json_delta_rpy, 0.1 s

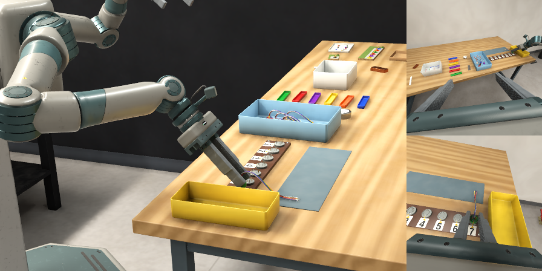R 309 -766 843, 42 -53 -74, -79 -62 0, 24. L 565 -6 1121, 27 -80 -54, -92 -38 11, 128. Camera -455 -1968 1492, 45 82 -35, 86 -50 -5

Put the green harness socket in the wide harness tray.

{"right": {"position": {"x": 3.0, "y": 3.6, "z": 19.8}, "grip": 0.00}, "left": {"position": {"x": -0.4, "y": 1.0, "z": 0.2}}}
